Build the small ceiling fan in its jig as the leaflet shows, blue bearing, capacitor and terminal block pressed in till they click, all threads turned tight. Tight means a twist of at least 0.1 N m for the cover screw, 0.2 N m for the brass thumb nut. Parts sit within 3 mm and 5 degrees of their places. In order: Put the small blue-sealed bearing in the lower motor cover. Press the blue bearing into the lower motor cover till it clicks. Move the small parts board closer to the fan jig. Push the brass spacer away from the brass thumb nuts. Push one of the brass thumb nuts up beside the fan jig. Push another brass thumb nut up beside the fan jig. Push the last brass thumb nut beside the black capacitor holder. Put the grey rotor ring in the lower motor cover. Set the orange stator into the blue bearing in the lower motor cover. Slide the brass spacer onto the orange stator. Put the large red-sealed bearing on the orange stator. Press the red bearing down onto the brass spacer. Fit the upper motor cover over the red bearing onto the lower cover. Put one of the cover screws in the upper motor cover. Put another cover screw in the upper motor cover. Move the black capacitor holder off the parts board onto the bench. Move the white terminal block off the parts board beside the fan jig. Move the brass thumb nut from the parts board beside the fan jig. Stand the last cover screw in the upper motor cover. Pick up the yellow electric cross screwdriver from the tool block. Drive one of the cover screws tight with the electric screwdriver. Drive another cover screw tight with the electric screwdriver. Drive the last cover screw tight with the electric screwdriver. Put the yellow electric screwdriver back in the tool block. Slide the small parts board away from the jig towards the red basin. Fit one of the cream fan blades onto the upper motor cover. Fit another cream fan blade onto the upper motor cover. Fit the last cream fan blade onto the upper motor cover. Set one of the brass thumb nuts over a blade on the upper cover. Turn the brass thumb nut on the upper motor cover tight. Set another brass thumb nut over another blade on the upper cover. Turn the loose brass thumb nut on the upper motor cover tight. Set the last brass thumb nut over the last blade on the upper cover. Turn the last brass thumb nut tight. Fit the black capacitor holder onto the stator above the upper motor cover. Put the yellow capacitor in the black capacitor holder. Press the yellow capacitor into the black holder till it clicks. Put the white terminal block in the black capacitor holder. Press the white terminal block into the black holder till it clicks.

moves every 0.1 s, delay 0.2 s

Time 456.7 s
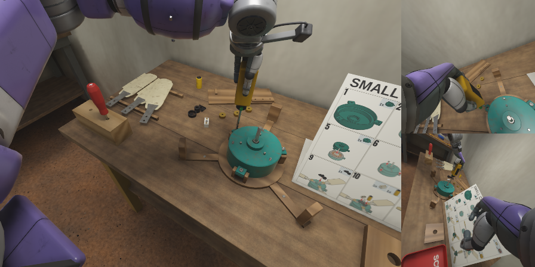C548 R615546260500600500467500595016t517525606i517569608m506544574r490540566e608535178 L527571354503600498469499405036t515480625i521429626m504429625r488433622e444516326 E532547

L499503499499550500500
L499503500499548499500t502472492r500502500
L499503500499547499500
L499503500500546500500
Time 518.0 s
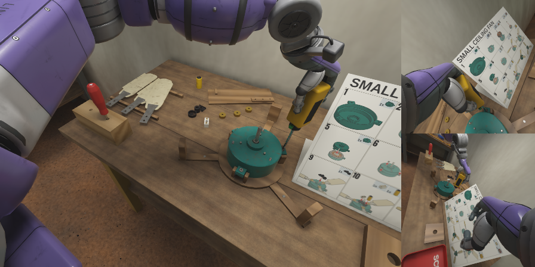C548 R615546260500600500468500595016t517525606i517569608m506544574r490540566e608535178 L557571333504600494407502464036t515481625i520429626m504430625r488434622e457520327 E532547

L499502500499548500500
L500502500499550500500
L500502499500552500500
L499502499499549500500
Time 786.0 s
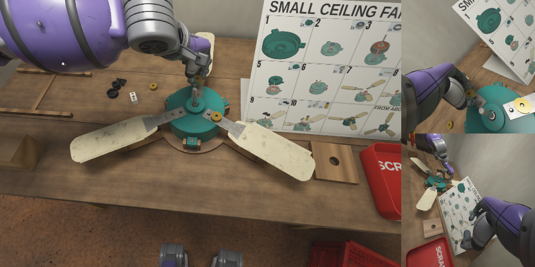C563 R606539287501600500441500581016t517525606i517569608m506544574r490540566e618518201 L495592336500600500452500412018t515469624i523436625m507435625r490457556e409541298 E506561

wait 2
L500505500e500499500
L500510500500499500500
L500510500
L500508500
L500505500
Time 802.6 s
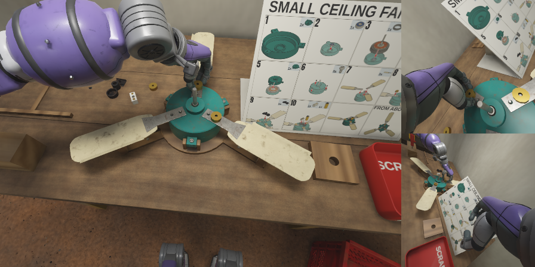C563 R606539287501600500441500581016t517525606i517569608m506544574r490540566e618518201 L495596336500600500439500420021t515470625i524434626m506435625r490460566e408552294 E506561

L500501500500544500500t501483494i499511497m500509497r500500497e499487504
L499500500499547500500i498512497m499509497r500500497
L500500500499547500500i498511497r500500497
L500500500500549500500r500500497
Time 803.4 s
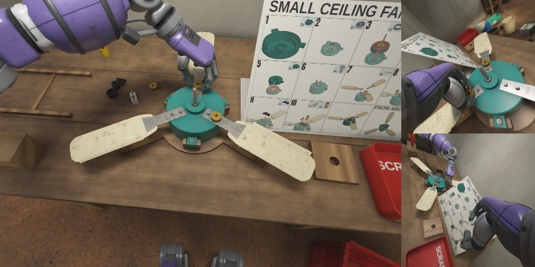C563 R606539286501600500442500581016t517525606i517569608m506544574r490540566e618518201 L495596336500600500405500532017t515468624i524436626m505436625r490460559e415548299 E506561

L499499499500512500500t500499500i500501500m500501500r500500501
L499499500500495501500t501500500i500498500m500499500e494496498
L499499500501480501500t500501500i500498500m500498500
L499499500501467501500t500501500i500497500m500497500
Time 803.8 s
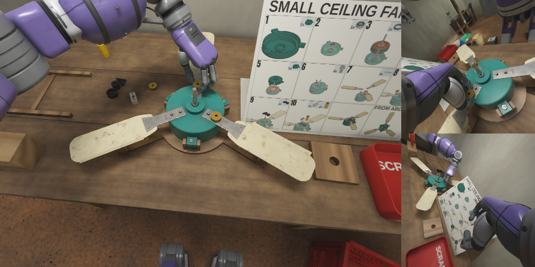C563 R606539286501600500441500581016t517525606i517569608m506544574r490540566e618518201 L495596336501600499421501561020t515470624i524436626m505436625r490459558e426548303 E506561

L499500499501455500500t500502500i500497500m500497500
L499500500500450499500t500502500i500497500m500497500e462496483
L500501499500450499500m500499500r500500501
L501500499500452499500t500502500r500501504e479502487
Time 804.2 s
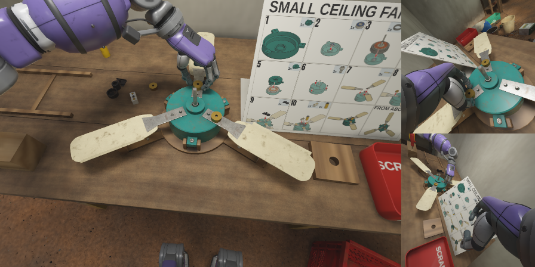C563 R606539287501600500441500581016t517525606i517569608m506544574r490540566e618518201 L495596336499600500401499514025t515472624i524432626m505432625r490459559e415548300 E506561

L501499499501451499500t500502500m501500500e490518487
L500500499500451499500t500498501i500503500m501502500r500500506
L500499501500456499500t500496501i500506500m501505500
L501499501500465500500t500496500
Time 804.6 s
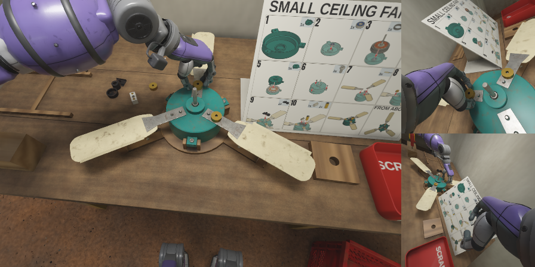C563 R606539287501600500441500581016t517525606i517569608m506544574r490540566e618518201 L495597336500600500415500447028t515474624i524431626m506432625r490460563e406550294 E506561

L501500500501481500500t500499500i500501500m500501500
L500501500501498500500t501494498i499503499m500501499r500500499
L499501500500514501500t502486496i499506498m500505498r500500497
L499501500499527501500m500505498
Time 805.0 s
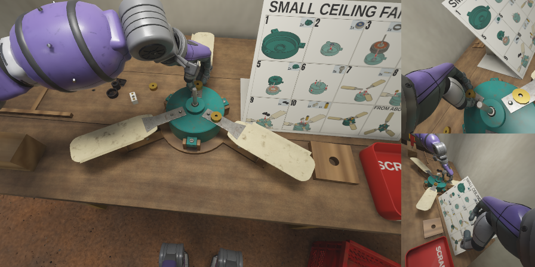C563 R606539287501600500441500581016t517525606i517569608m506544574r490540566e618518201 L495596336501600500442501418022t515471625i524434626m506435625r490460566e408554294 E506561

L500501500499538500500t500489497m500505498r500500497
L500501500500545500500t500485495i499510497m500508497r500500497e498487504
L499500500500548500500t500483495
L499500500500548500500t501483494i498510497m500509497r500500497
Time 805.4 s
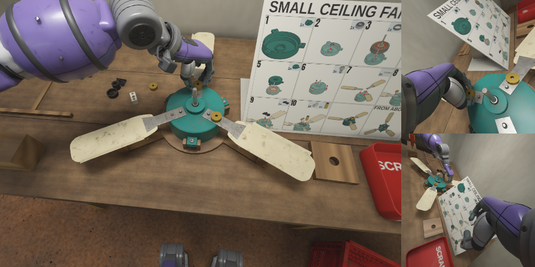C563 R606539287501600500441500581016t517525606i517569608m506544574r490540566e618518201 L495597336500600500414500449018t516468624i524435625m506435625r490460563e406552293 E506561

L500500500499551500500i498510497
L500500500499553500500r500499497
L500500500500548499500
L500500500500541499500
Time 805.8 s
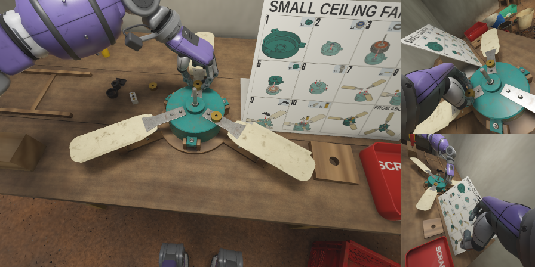C563 R606539286501600500442500581016t517525606i517569608m506544574r490540566e618518201 L495596336499600500402499517018t515468624i524435625m506435625r490460559e412549298 E506561

L500500499500527500500r500499498
Lt501489497i499507498m499506498
L500500499501503501500t501486496i499507498m499507497
Lt502484495i499508498r500499499
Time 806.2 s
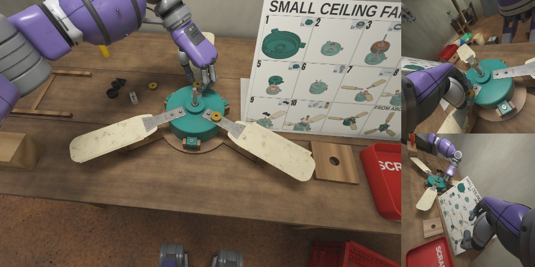C563 R606539286501600500442500581016t517525606i517569608m506544574r490540566e618518201 L495596336501600499422501562018t515469624i524436625m506436625r490458557e426549303 E506561

Lt502482495m500508497
L499499500500498500500t501492498i499504499m500504499
L499499500500496500500t500501500i500499500m500499500r500501501
L499499499500488500500i500499500m500499500e487498496
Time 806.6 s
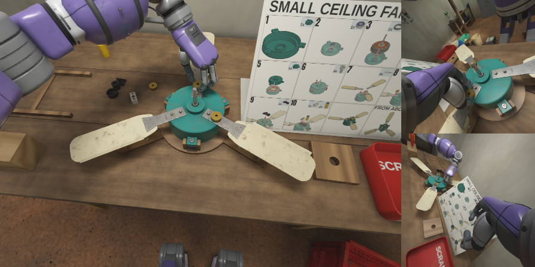C563 R606539286501600500441500581016t517525606i517569608m506544574r490540566e618518201 L495596336500600500422500563018t514469624i524436625m505436625r490457555e427549303 E506561

L499499499500478500500t500502500i500499500m500498500
L499500500500465500500t500502500i500498500m500498500
L500501500501453500500t500503500i500497500m500498500
L500500500501450500500i500497500m500498500
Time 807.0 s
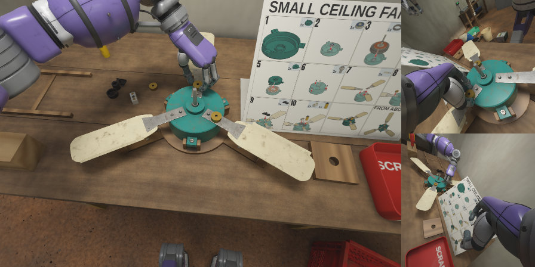C563 R606539287501600500441500581016t517525606i517569608m506544574r490540566e618518201 L495597336500600500410500544023t514471624i524434625m505433625r490458556e422549302 E506561

L500500499500449499500
L501500499500450499500t501502500i500500499r500501502e481506487
L501500499500449499500i500501500r500501505e492518488
L501499500500451499500t501496500i500504500m501504500r500501509
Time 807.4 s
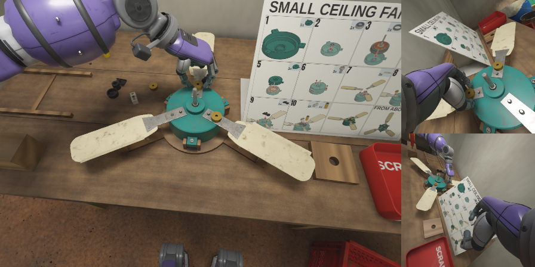C563 R606539287501600500442500581016t517525606i517569608m506544574r490540566e618518201 L494597336499600500403499475028t514474624i524431625m505431625r490458557e409550296 E506561

L500498501501457499500m501505500
L500500501501470500500i500505500m501505500
L500501500t500497500i499500500m500502500
L500501500500502500500t500496499i499502499m500503499
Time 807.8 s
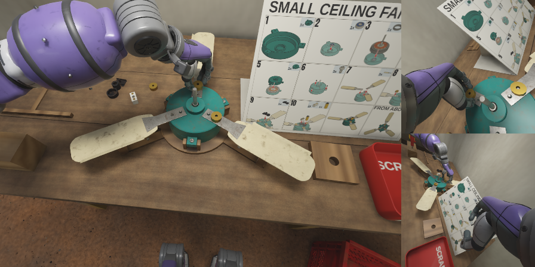C563 R606539287501600500441500581016t517525606i517569608m506544574r490540566e618518201 L495596336501600500437501423022t515471624i524434625m506434626r490459565e407556293 E506561

L500502500499518500500t501488496i499506498m499506497r500500497
L499501500499531501500t502482494i499510497m499509496
L499501500500541500500t501486496i499508498m500507497r500500497
L500501500500546500500t501485495i499509497m500508497r500500497e500487506
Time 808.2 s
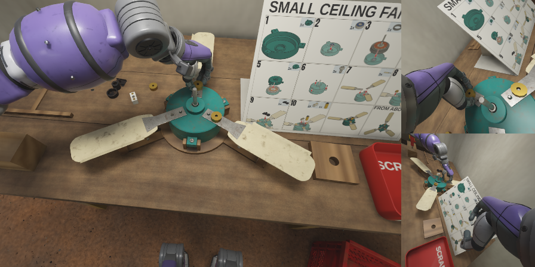C563 R606539287501600500441500581016t517525606i517569608m506544574r490540566e618518201 L495597336500600500430500429019t515469624i524435625m506436625r490459564e408556293 E506561

L500500500500549500500i499510497
L500500500500549500500t501484495r500500497
L500500500500552500500r500499497
L500500500500553500500
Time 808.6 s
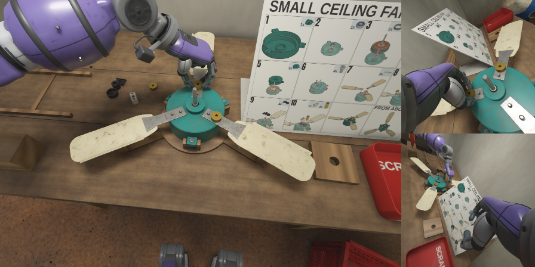C563 R606539286501600500442500581016t517525606i517569608m506544574r490540566e618518201 L495596336499600500401499486018t515468623i524435625m506436625r490459561e408551295 E506561

L500500500500546499500r500499497
L500500499500537500500t501487496i499507498m500507498
L500499499500520500500t500495498i499502499m500502499r500501500
L500499499500504501500t501500500i500499500m500499500r500501502
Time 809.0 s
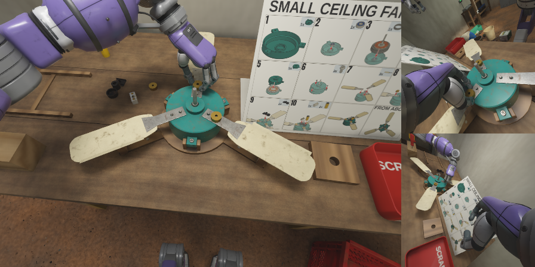C563 R606539286501600500442500581016t517525606i517569608m506544574r490540566e618518201 L495597336501600500415501552018t515468624i524436625m506436625r490458557e422551301 E506561

L499499499500487501500t501500500i500498500r500500502e487498496
L499499499500474500500t501501500i500498500m500498500
L499500500501461500500t500501500i500497500m500498500
L499501500501452500500t500502499m500498499
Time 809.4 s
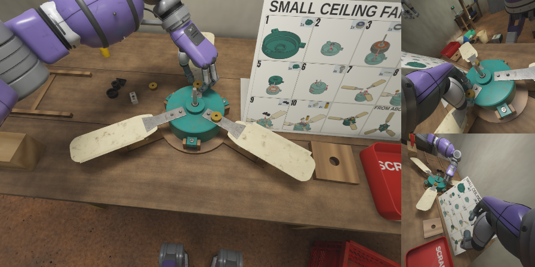C563 R606539287501600500441500581016t517525606i517569608m506544574r490540566e618518201 L495596336500600500414500551022t515471624i524434625m506434625r490459558e425550302 E506561

L500500500500448500500i500499500
L500500499500449499500t500501500m500499500
L501499499501450499500i500501500e485513485
L501500499500447499500t500503501i500499501r500501507e496523488
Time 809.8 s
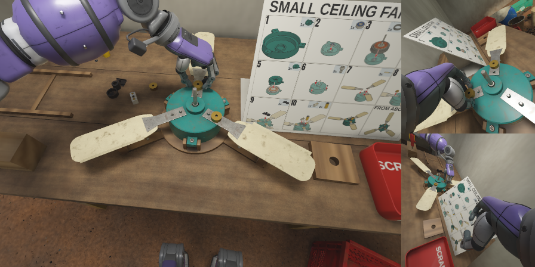C563 R606539287501600500441500581016t517525606i517569608m506544574r490540566e618518201 L495597336499600500401499488026t515472623i524432625m506432624r490458559e411552296 E506561

L501499500500452499500t500498501i500503501m501504501
L501499500501461500500r500501506
L500499501501476500500t500496500i500506500m500505500
L500501500500493500500t500498500i500503499m500502499
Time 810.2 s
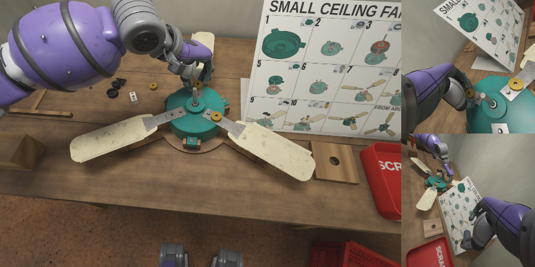C563 R606539286501600500442500581016t517525606i517569608m506544574r490540566e618518201 L495596336500600500432500427025t515473624i524433626m506433626r490459565e408558292 E506561

L499502500499510500500t501495499i499504499m500503499r500500499
L499502500500523500500t501488497i499506498m500506498r500500497
L499501500500535500500t502481494i498510497m499509496
L499501500500545501500t501482494r500500497
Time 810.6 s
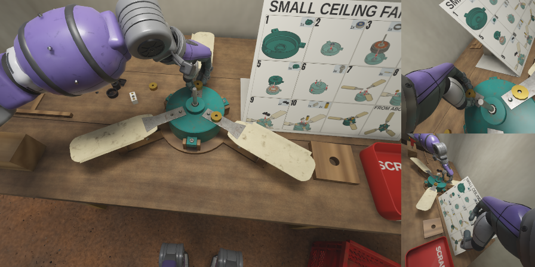C563 R606539286501600500441500581016t517525606i517569608m506544574r490540566e618518201 L495596336500600500434500425020t516470624i524435626m507435625r490460565e409559292 E506561

L499501500499551500500i498512496m500510496r500500497
L500500500499552500500
L500500500500553500500r500500497
L500500500500553500500t500483494i498511497
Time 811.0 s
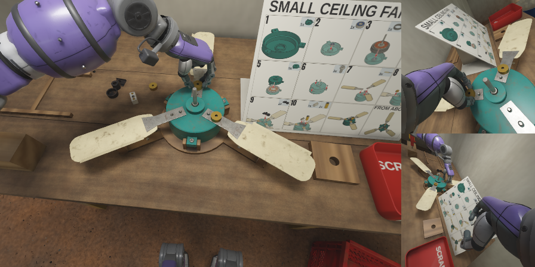C563 R606539286501600500441500581016t517525606i517569608m506544574r490540566e618518201 L495596336500600500402500479018t516468624i524435625m506436625r490460561e408555293 E506561

L499500500499549499500r500499497
L500500500499542500500
L500499500500526500500t501491498i500505499m500505499r500500499
L499499500501510500500t501500500i500499500m499500500r500501502
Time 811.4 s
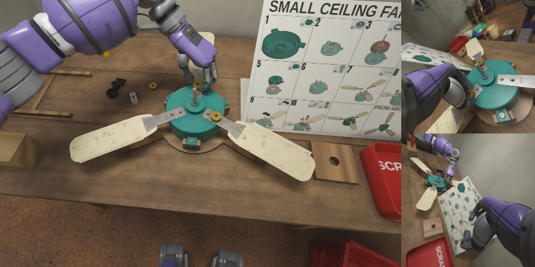C563 R606539286501600500442500581016t517525606i517569608m506544574r490540566e618518201 L495597336501600499412501548018t514469624i523436625m506436625r490459558e421554300 E506561

L499499499501494500500t501500500m500499500r500501502
L499499499500479501500t501501500i500498500m500498500e480501493
L499500500500465501500t501501500i500498500m501498500
L500500500500455500500t501502500i500497500m500498500
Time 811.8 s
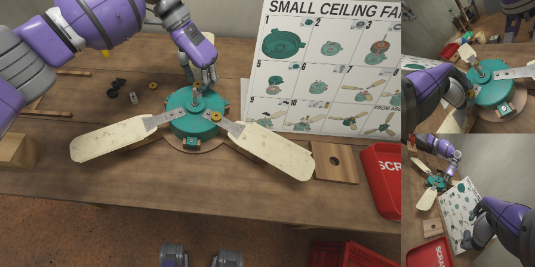C563 R606539286501600500441500581016t517525606i517569608m506544574r490540566e618518201 L495596336500600500417500555021t514470624i524435625m506434625r490460559e426553302 E506561

L500500500501449499500t500503500i500497500m500498499
L500500499501448499500t500502500i500498500
L501500498500449499500t500502500r500500501
L501499499500447499500t500502500r500500504e491512488
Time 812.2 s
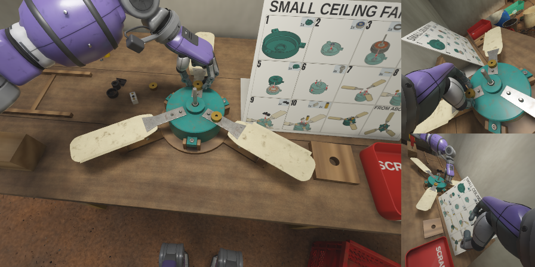C563 R606539286501600500441500581016t517525606i517569608m506544574r490540566e618518201 L494596336499600500400499494027t515473624i524431626m506431625r490460559e413554296 E506561

L501499500500450499500t500496501i500506500m500504501r500500506
L501499501501456499500r500500505
L500500501501471500500t500495500i500506500m500504500
Lt500498499i500502499m500501499
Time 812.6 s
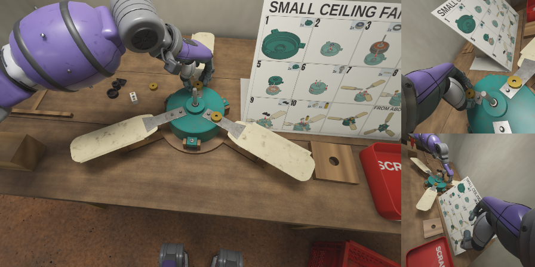C563 R606539287501600500442500581016t517525606i517569608m506544574r490540566e618518201 L495597336500600500429500430025t515472625i524433626m506433625r490460564e408558291 E506561

L499501500500504500500t501491497i499504498m500504498r500500499
L499501500499520500500t502484495i498508497m500507497r500500497
L499501500499533500500t503480493i498511497m499509497
L500501500500543500500t502481494r500500497
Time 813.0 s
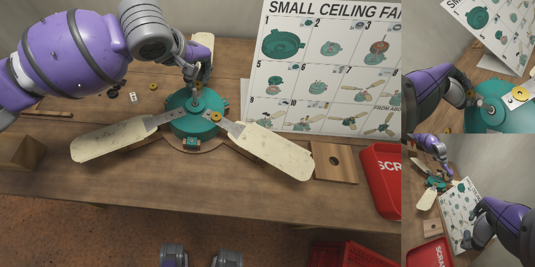C563 R606539287501600500441500581016t517525606i517569608m506544574r490540566e618518201 L495597336500600500437500422019t515469624i524435625m506435625r490460565e410561291 E506561

L500500500500549500500r500500497
L500500501500552500500t501482494
L500500501500553500500r500500497
L500500500500553500500
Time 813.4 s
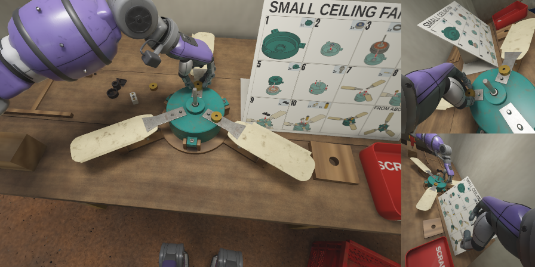C563 R606539287501600500442500581016t517525606i517569608m506544574r490540566e618518201 L495597336500600500403500474017t515468624i524435625m505436625r490460561e408556293 E506561

L500500500500551500500r500499497
L500500500500544500500
L500500499500531500500
L500500499500516500500t501484495r500499499
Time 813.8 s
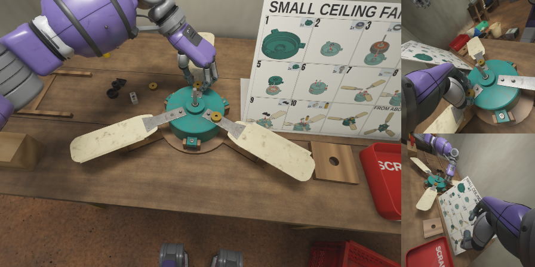C563 R606539287501600500442500581016t517525606i517569608m506544574r490540566e618518201 L495597336500600500411500546017t515468624i524436625m505436625r490459558e421555299 E506561

hold
Lt502482494r500499499
Lr499499499
Lt502489497i499506498m500505498r500499500
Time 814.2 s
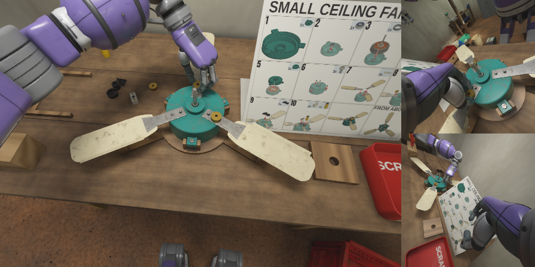C563 R606539287501600500441500581016t517525606i517569608m506544574r490540566e618518201 L495597336501600500423501563017t514469624i524436625m505436625r490458557e428553302 E506561

L500499500500497500500t500498500i500501500m500501500r500500501
L500499500500491500500t500501500i500499500m500499500
L499499500501480500500t500501500i500498500m500498500r500501500
L499500500501468501500t500501500i500498500m500498500e469503488
L499500500500456501500t501502500i500497500m500497500
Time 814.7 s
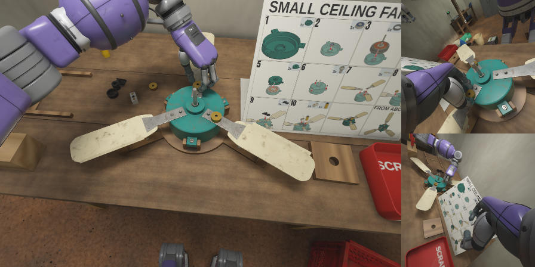C563 R606540287501600500441500581016t517525606i517569608m506544574r490540566e618518201 L495597336500600499419501559020t513470625i524435626m505435625r490458557e427554302 E506561

L499500499500450500500t501504500i500496500m500496500
L500500499501448499500
L500500499501448499500t500503500i500499500m500499500r500501502
L501500499500448499500t501502500m501501500r500501505
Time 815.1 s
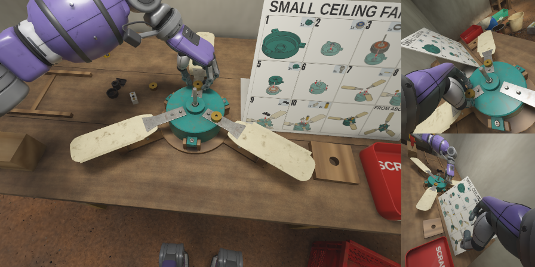C563 R606539286501600500442500581016t517525606i517569608m506544574r490540566e618518201 L494596336499600500400499507026t514473625i524432626m505432625r490458556e414555296 E506561

L501500499500450499500t501495500i500504500m501503500r500501509
L501500500500457499500t501494500i500505500m501504500
L501499501500467499500i500506500m500505500
L500500501t500496500i500501500m500505500
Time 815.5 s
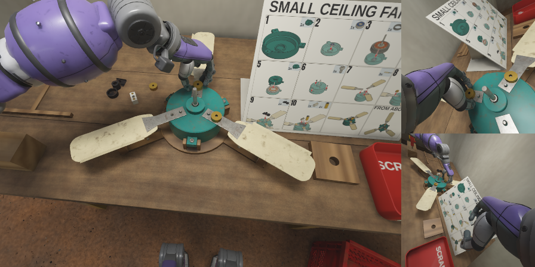C563 R606539287501600500442500581016t517525606i517569608m506544574r490540566e618518201 L495597336499600500421499438028t514475624i524431626m506431625r490460561e407557292 E506561

L500501500500499500500t500501500m500505500
L499501500500516501500t501492498i499505499m500502499
L499501500500529501500t502486495i498509497m500505497r500500497
L499501500500540500500t501485495i498509497m500505497
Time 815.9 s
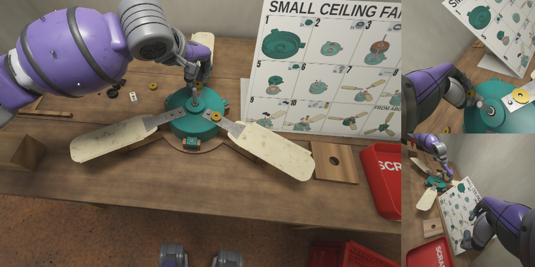C563 R606539287501600500441500581016t517525606i517569608m506544574r490540566e618518201 L495596336501600500441500419021t515470625i524434626m506435626r490460566e409559292 E506561

L499501500500547500500t501484495i498510497m500507497r500500497
L500500501500551500500t501483494i499512497m500508497r500500497
L500500501499552500500
L500500500499553500500r500500497
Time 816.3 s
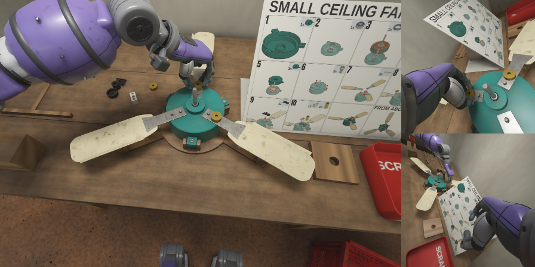C563 R606539287501600500441500581016t517525606i517569608m506544574r490540566e618518201 L495597336499600500409500459018t516468624i524435625m506435625r490459563e407556293 E506561

L500500500500553499500r500499497
L500500500500547499500
L500500500500538500500t502486496i498508498m500507498r500500498e533491515
L500499499500521501500t501494498i499503499m500503499r500501500
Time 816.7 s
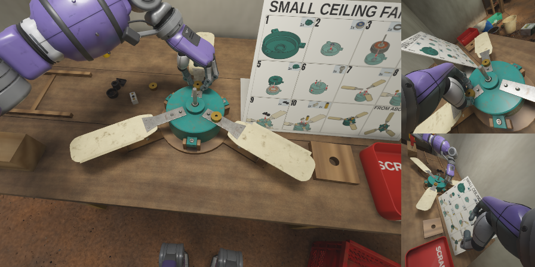C563 R606539286501600500442500581016t517525606i517569608m506544574r490540566e618518201 L495597336500600500405500531017t514468624i525436625m506435625r490459559e418554299 E506561

L500499499501504501500t501500500i500499500m500499500r500501502
L499499499501487500500t500501500i500498500m500498500r500500502
L499499499500474500500t500501500i500498500m500498500
L499500500500460500500t500501500i500497500m500498500
